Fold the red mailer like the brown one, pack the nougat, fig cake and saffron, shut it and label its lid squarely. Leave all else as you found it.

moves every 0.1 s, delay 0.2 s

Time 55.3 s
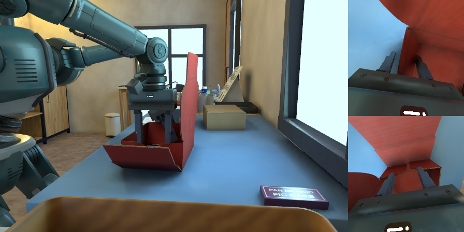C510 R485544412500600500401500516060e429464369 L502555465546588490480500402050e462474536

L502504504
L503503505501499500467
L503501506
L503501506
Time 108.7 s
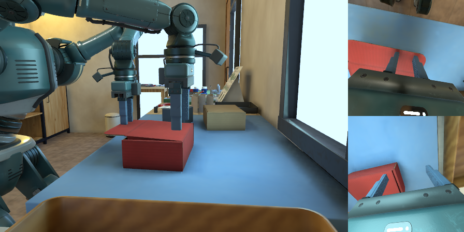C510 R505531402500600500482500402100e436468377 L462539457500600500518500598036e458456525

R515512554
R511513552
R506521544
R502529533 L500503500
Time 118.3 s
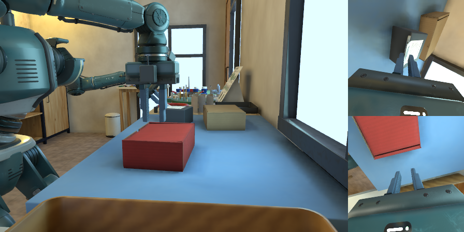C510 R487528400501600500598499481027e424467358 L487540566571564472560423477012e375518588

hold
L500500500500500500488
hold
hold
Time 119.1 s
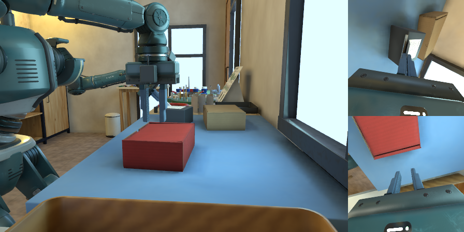C510 R487528400501600500598499481027e424467358 L487538566571564472560423477000e375518589

L498495501
L496490502
L494485502e499502499
L494480502e501503499
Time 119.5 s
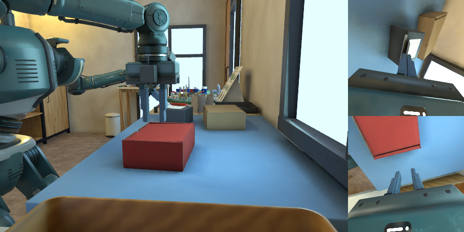C510 R487528400501600500598499481027e424467358 L486537566571564472560423476000e374517589

L494473502
L493467503
L493464502
L495466502e509496503
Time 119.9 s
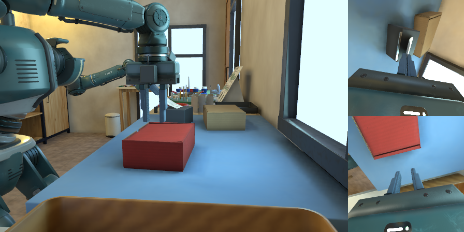C510 R487528400501600500598499481027e424467358 L484526567572564472560423477000e375517589

L498479501
hold
L500499500
hold
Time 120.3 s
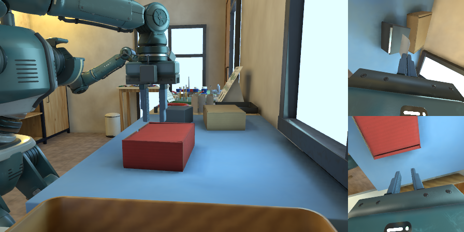C510 R487528400501600500598499481027e424467358 L482515567571564472560423477000e377516590

L501500498
L503501485
L506501469500499500500
L509500455500498500500e516487506
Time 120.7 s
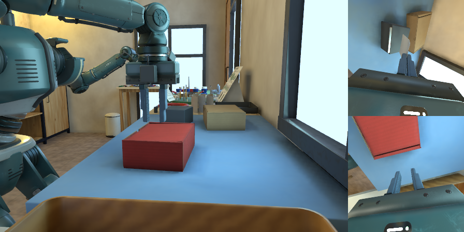C510 R487528400501600500598499481027e424467358 L482515567571564472560423477000e377515590

L511500446500497500500e526481507
L512500443500497500500e531475508
L512500444500498500500e538469506
L511500444500498500500e546464502
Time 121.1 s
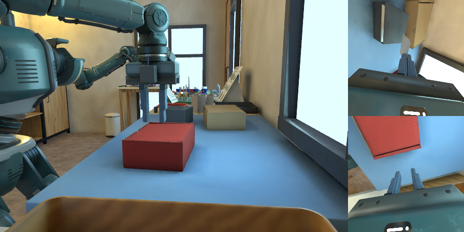C510 R487528400501600500598499481027e424467358 L486515546572564475561424478000e388507593

L511501444500498500500
L512501443499498500500
L512500443499497500500
L511500444499497500500e559453472
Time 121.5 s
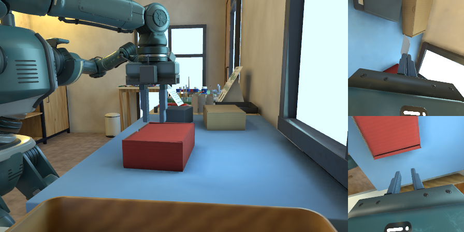C510 R487528400501600499598499481027e424467358 L491515525573565477561424479000e403494593

L510500443499498500500
L505500443500498500500
L500502443500498500500
L496502443499498499500e543473445
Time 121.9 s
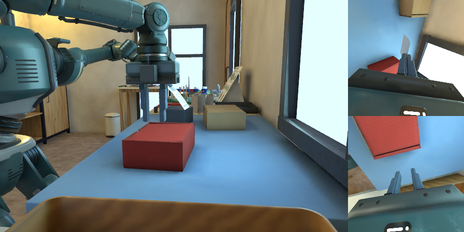C510 R487528400501600499598499481027e424466358 L496515500573565479562424482000e429474581

L492502443499497499500e539479441
L490502443e533483438
L490503443500498500500
L491503443500498500500
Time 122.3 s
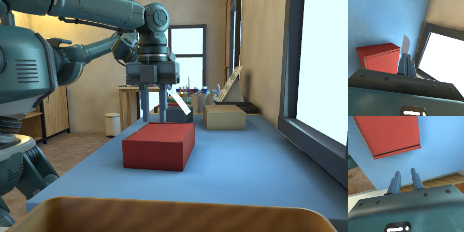C510 R487528400501600499598499481027e424467358 L495516476574564482562423485000e449463558

L491503444500498500500
L492502452
L493502463500499500500e504498459
L496501480
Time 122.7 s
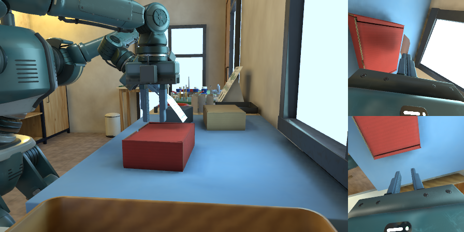C510 R487528400501600500598499481027e424467358 L491517451575564485563424487000e459460530

hold
hold
hold
hold
